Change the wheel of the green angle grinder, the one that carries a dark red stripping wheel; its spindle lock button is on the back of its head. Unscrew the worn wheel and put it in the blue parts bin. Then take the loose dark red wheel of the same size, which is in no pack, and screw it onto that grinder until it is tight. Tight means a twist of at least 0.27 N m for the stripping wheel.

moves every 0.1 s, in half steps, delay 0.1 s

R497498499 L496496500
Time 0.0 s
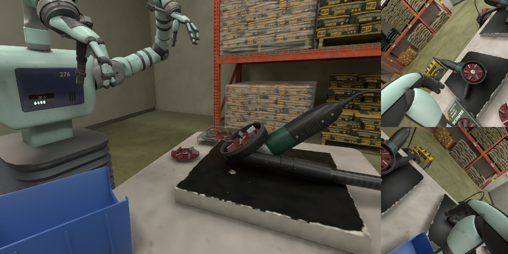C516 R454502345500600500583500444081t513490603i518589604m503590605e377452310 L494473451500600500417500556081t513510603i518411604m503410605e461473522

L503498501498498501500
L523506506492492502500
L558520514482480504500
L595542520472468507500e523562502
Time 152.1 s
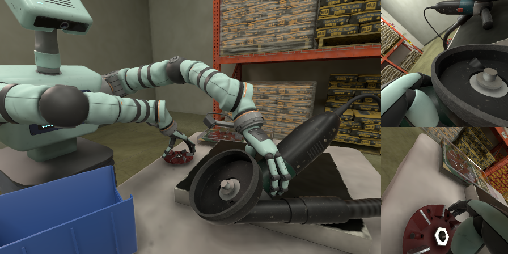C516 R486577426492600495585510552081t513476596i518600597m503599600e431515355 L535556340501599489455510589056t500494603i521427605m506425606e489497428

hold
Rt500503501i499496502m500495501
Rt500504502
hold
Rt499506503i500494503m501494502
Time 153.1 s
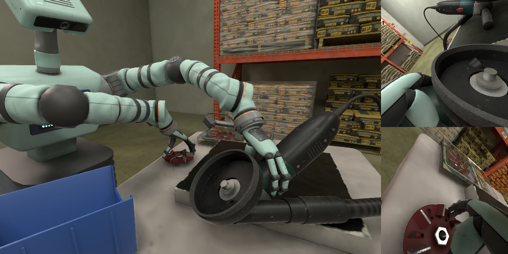C516 R486577426492600495585510552081t513478596i518600597m503600600e431515355 L535556340501599489455510589056t501494603i521427605m506425606e489497428

R492478497t500498499i500501499m500502499
R487474495t499497498i500502498m500503498
R480476492t500496497i500504497m500503497 Lt510454487
R482484491t500493494i500507494m500509492
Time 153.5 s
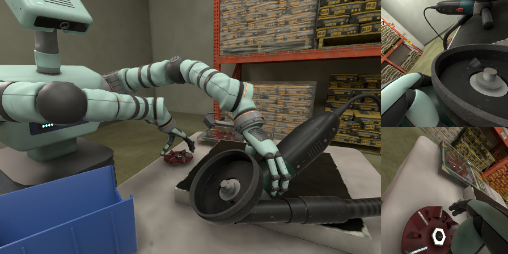C516 R485574425492600495585510552081t514476595i518603596m503602599e431512353 L535556340501599489455510589056t501494603i521427605m506425606e489497428

R488492495
hold
Rt499499498
hold
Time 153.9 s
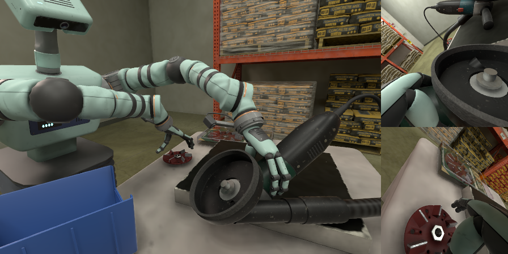C516 R483573424492600495585509552081t513470590i518609590m503610592e431511351 L535556340501599489455510588056t500494603i521427605m506425606e489497428

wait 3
Rt502505507i503501501m501494508
Rt502513512
Rt500518512i502502500m500497506
Rt499515508i501504498m500503501
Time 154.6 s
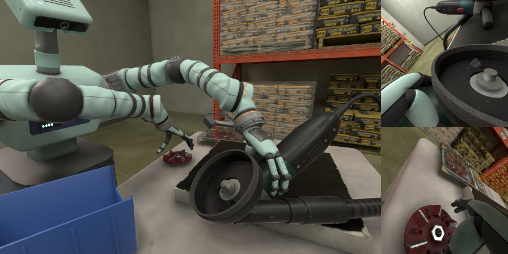C516 R483573424492600495585510552081t514474595i520611590m504608596e431511351 L535556340501599489455510588056t500494603i521427605m506424606e489497428

Rm500506499
Rm500506499
Rm500506498
Rm500506497
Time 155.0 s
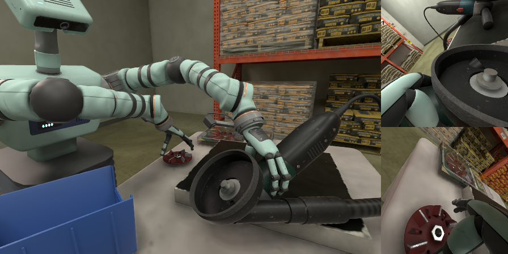C516 R483573424492600495585510552081t513489603i521615588m504614597e431511351 L535556340501599489455510589056t500494603i521427605m506424606e489497428

Rm500505497
hold
hold
R495502498m500501500
R491510496501500497500
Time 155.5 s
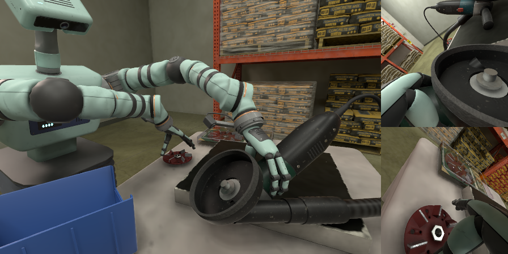C516 R483573424492600495585510552081t513489603i521615588m504619594e431511351 L535556340501599489455510589056t500494603i521427605m506424606e489497428

R492512497
R493512499
R496510500
R498506501
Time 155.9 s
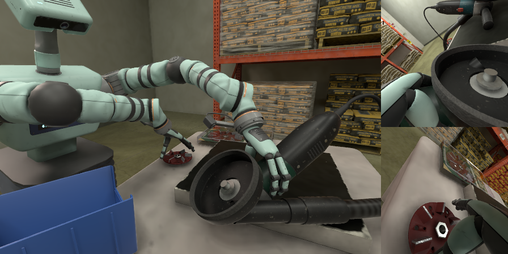C516 R482576423493600495585508552081t513489603i521615588m504620594e430513350 L535556340501599489455510589056t500494603i521427605m506424606e489497428

Rt499501500
Rt499502500i500500499
Rt499504501i501503497
Rt500505501i501505493
